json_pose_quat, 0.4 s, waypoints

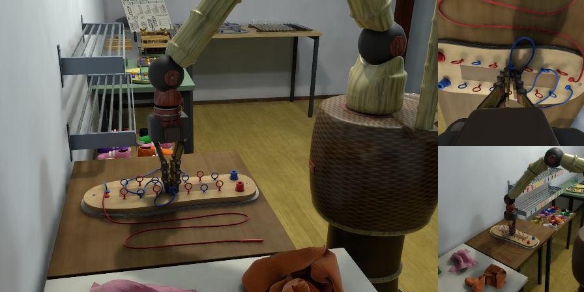R 624 232 43, -1 -1 -100, 96 27 -1, 5. Camera 576 1277 556, -6 -93 -37, -100 7 1
{"arm": {"position": [0.624, 0.232, 0.043], "rotation": [0.001, -0.602, -0.798, 0.005], "gripper": 0.005}}

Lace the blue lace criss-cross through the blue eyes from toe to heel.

{"arm": {"position": [0.620, 0.222, 0.045], "rotation": [0.002, -0.718, -0.696, 0.006], "gripper": 0.000}}
